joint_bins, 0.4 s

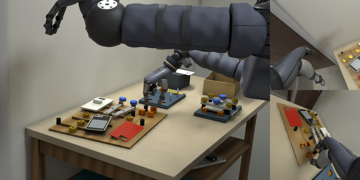R joints -2 39 14 97 62 -72 -39, 465 -419 52, 0 0 -100, 86 52 0, 18, tips 15 24 124, 15 70 126, 7 44 74, -10 40 66, -22 39 59. L joints 86 13 -67 86 49 -97 62, 611 -3 357, 0 0 -100, -100 0 0, 96, tips 15 12 123, 21 -106 124, 4 -106 125, -13 -107 122, -28 -104 102. Torso joints 751. Base. Camera 72 1142 578, 28 -92 -29, -95 -30 6

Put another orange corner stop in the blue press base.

127 125 126 121 127 134 122 46 128 128 128 128 128 128 128 128 128 128 128 128 128 128 128 128 128 128 128 128 128 128 255 128 128 128 128 128 128 128 128 128 128 128 128 128 128 128 128 128 128 128
